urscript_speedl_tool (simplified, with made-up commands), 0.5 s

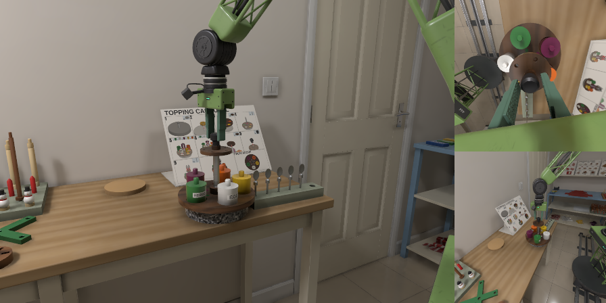R -33 163 836, 0 100 0, -62 0 78, 40. Base. Camera 376, 0 23 97, 100 0 0

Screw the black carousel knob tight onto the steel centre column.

speedl(in_tool([0.000, -0.001, 0.000, 0.00, 0.00, -1.51]), a=5)
rq_move(157)
set_base([0.000, 0.000, 0.000])
